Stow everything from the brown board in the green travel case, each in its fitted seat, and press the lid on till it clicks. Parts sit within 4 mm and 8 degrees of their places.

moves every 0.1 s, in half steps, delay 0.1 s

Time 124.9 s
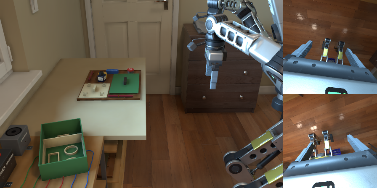C527 R582609580500600500508500600110e633573628 L562612491500600500508500600110e595571428

hold
R500496500 L500496500
R500484500e500484500 L500484500e500484500
R500468500e500468500 L500468500e500468500
R500456500e500458500 L500456500e500458500
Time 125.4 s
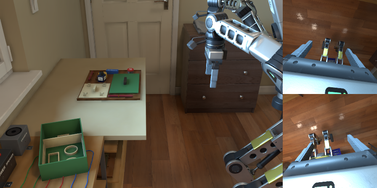C527 R582607580500600500508500600110e633571628 L562610491500600500508500600110e595570428

R500448500e500456498 L500448500e502456502
R500452500e500456498 L500452500e502456502
R500458500e500458500 L500458500e500458500
R500460500e500458500 L500460500e500458500
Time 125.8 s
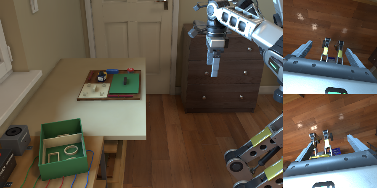C527 R582596580500600500508500600110e633562627 L562599491500600500508500600110e596560428

R500458500e500458500 L500458500e500458500
R500458500e500460500 L500458500e500460500
R500462500e500462500 L500462500e498462500
R500464500e500462500 L500464500e500462500
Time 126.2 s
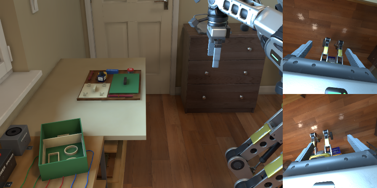C527 R582588580500600500508500600110e633553627 L562591491500600500508500600110e596551428

R500468500e500464502 L500468500e500462498
R500480500e499470504 L500478500e498468498
hold
R500500500
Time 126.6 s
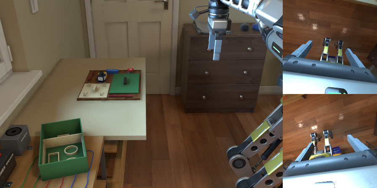C527 R582582580500600500508500600110e633546628 L562585491500600500508500600110e595544428

hold
hold
hold
B502500501
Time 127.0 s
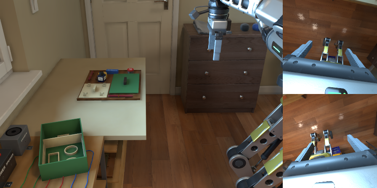C527 R582582579500600500508500600110e633545628 L562585490500600500508500600110e595543428

B507500505
B516500511
B526500517
B535501523
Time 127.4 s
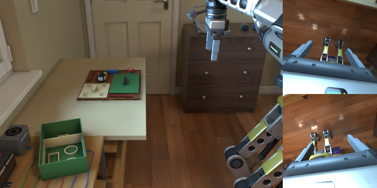C527 R577582578500600500506500600110e628545628 L559585489500600500506500600110e594543427

R496500499 B543501529
B550502534
B556502538
L498502498 B561502541
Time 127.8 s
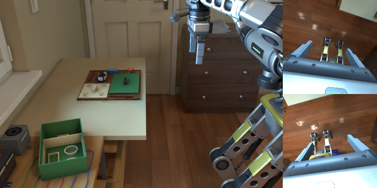C527 R552582571500600500497500600110e601545625 L542585480500600500497500600110e583543423

B565502543
B568503545
B570503547
B570503548
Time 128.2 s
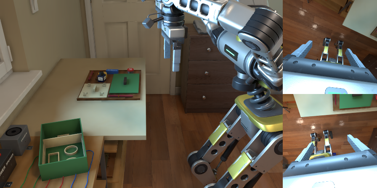C527 R517582557500600500484500599110e559545617 L519585465500600500484500599110e568543414

B569503547
B567503545
B563503543
B559502540
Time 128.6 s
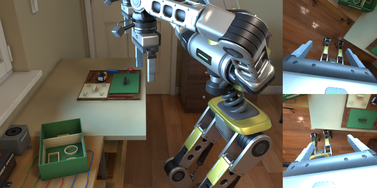C527 R482582537500600500470500595110e516545603 L497585447500600500470500595110e554543403

L502498500 B553502536
B547501531
B539501526
B531501521
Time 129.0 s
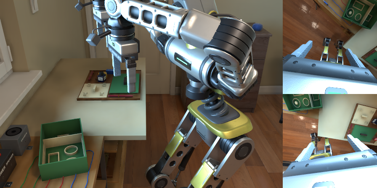C527 R459582519500600500460500592110e484545587 L483585431500600500460500592110e543543392

B522501515
L502500502 B513500509
hold
hold
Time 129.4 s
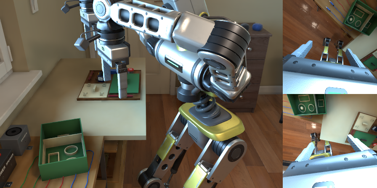C527 R451582511500600500457500590110e470545579 L478585424500600500457500590110e539543387

R502500502
hold
hold
hold
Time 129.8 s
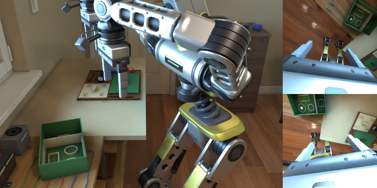C527 R451582512500600500457500590110e470545579 L479585425500600500457500590110e539543387

hold
R498502500
R494504499498504500500
R488510500496510497500e490514503
R478518501496516497500e481524505
R470526500494522497500e477532507
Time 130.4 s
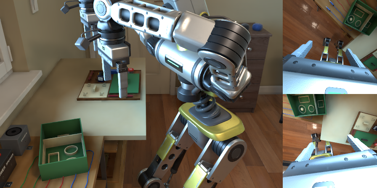C527 R450583512501600499460501592110e469547579 L479585425500600500457500590110e539543387

R464534501492528497500e475540508
R457542506491534495500e474550512
R450550511491540495500e475556517
R447556517493546493500e479560519
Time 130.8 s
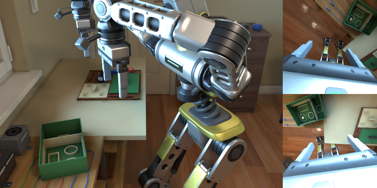C527 R442590512503600493479507598110e464555581 L479585425500600500457500590110e539543387

R446562524493552493500e483566522
R445570532495558493500e488572525
R443576542497562492500e498568528
R446580553499564492500e506562529
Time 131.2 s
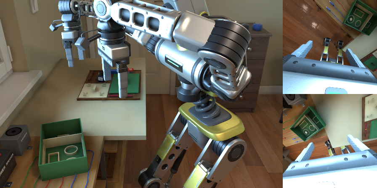C527 R430603517504599487518512598110e460569586 L479585425500600500457500590110e539543387

R452580564503564494500e513560532
R459578571505564495500e519556533
R466574578507562495500e522544529
R472570581510560497500e528534530
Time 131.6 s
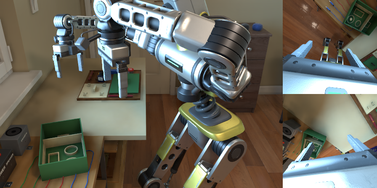C527 R420620530503599486562509578110e463582592 L479585425500600500457500590110e539543387

R480562580512554498500e528526528
R487552577512548498500e525520524
R492542572512542500500e525516522
R495534560510534501500e521512519
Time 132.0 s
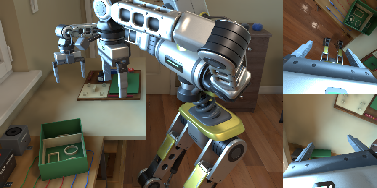C527 R415634547502600493588502547110e468588598 L479585425500600500457500590110e539543387

R497524546508526501500e516506514
R497516532506516501500e511502510
R500510516504508501500e505502505
Re502502502
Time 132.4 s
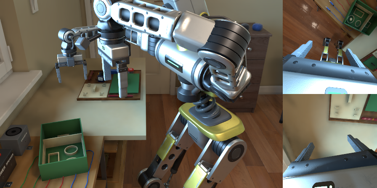C527 R414640558500600499596500528110e472590601 L479585425500600500457500590110e539543387

R500500500
hold
hold
R509502523500504500480
R519506549500506500500
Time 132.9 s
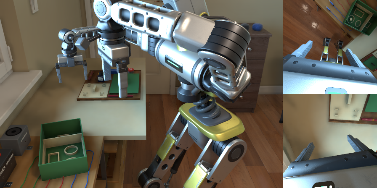C527 R414640558500600500596500527110e473590601 L479585425500600500457500590110e539544387

R531510577500508500500
R537514594500512500500
R540514603500514500500
R541514605500512500500
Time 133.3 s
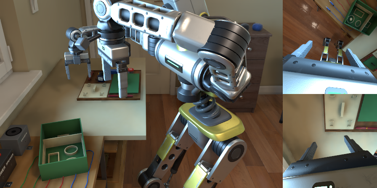C527 R420642574500600500598500520090e484590608 L479585425500600500457500590110e539544387

R541514605500512500500
R539514605500514500500
R540514603502514498500
R540514603502512498500
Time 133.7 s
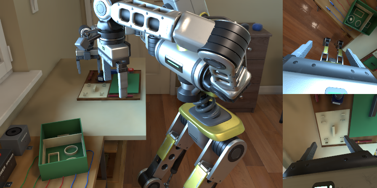C527 R429645596500600499599501511090e499590613 L479585425500600500457500590110e539544387

R541516605500512500500
R541516605500514500500
R540516603500514500500
R540518603502512500500
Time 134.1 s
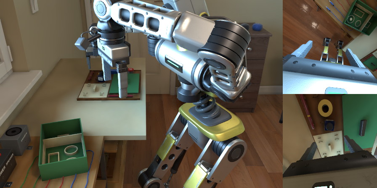C527 R437649619500600499600500501090e509588615 L479585425500600500457500590110e539544387

R540522603502512500500
R540526601500512500500
R535532592500512500500e496514501
R529536579502512500500
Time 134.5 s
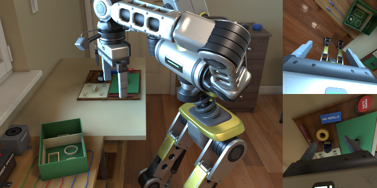C527 R446653641500600499600500492090e512588615 L479585425500600500457500590110e539544387

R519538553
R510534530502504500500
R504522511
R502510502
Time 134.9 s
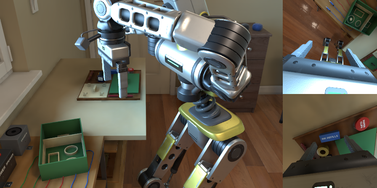C527 R451661653500600500599500486090e510591615 L479585425500600500457500590110e539543387

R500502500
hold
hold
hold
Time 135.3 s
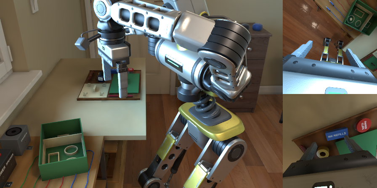C527 R451662654500600500599500485090e509591615 L479585425500600500457500590110e539543387

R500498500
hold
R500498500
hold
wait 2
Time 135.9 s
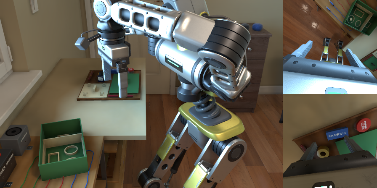C527 R451662654500600500599500485090e509591615 L479585425500600500457500590110e539543387

R520504505500498500503
R539510508
R539520508
R525530506
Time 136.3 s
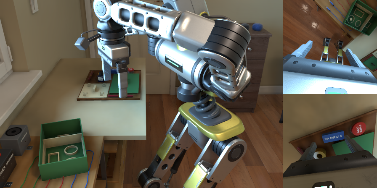C527 R456663655500600500599500486093e513591615 L479585425500600500457500590110e539543387

R512530504
R504522501
R498510500
hold
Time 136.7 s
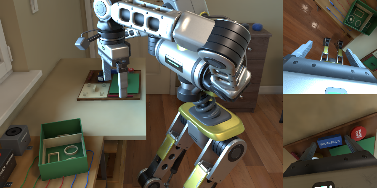C527 R458669655500600500599500486093e514592615 L479585425500600500457500590110e539543387

R500500500
R500500500500500500460
R500500500500500500460
R500500500500500500460
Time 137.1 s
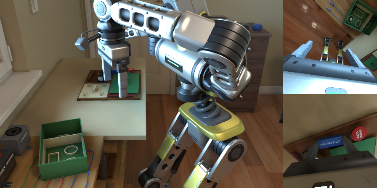C527 R458669655500600500599500486073e514592615 L479585425500600500457500590110e539543387

R500500500500500500490
R500500500500500500490e502510500
R500500500500500500490e502508500
hold
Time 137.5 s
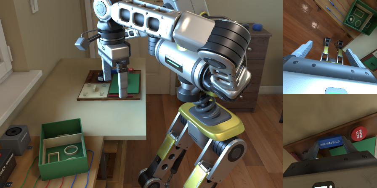C527 R458669655500600500599500486073e514593615 L479585425500600500457500590110e539543387

hold
hold
hold
R500476498
R499450492
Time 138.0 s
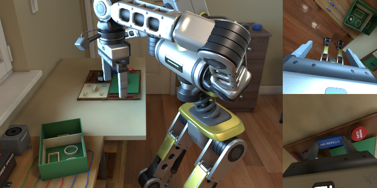C527 R458669655500600500599500486073e514593615 L479585425500600500457500590110e539543387

R495432467500506500500
R487428437500514500500
R480442412498518500500e529480498
R478462400498518500500e525492498
